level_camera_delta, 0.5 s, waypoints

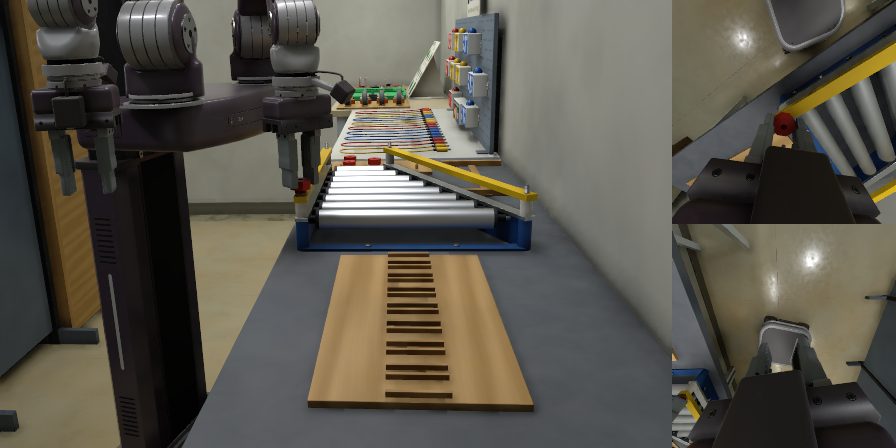R -325 178 826, 0 100 0, -100 0 -8, 40. L -60 210 972, 0 100 0, 76 0 65, 29. Base. Camera 325, -1 28 96, 100 3 0

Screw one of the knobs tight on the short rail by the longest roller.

R500500500 L501501499499523500472 B500500500
